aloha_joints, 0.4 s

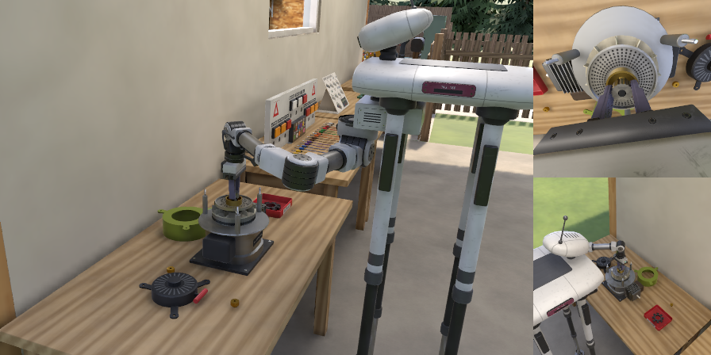R joints -81 92 83 122 85 95 133, 622 137 231, 0 0 -100, -9 100 0, 31. Torso joints 666. Base. Camera -17 1576 850, 32 -89 -33, -94 -35 3
[-1.414, 1.597, 1.449, 2.138, 1.484, 1.655, 2.322, 0.28, 0.666, 0.000, 0.000, 0.000]

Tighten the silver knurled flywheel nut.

[-1.417, 1.598, 1.448, 2.144, 1.490, 1.655, 2.336, 0.40, 0.666, 0.000, 0.000, 0.000]
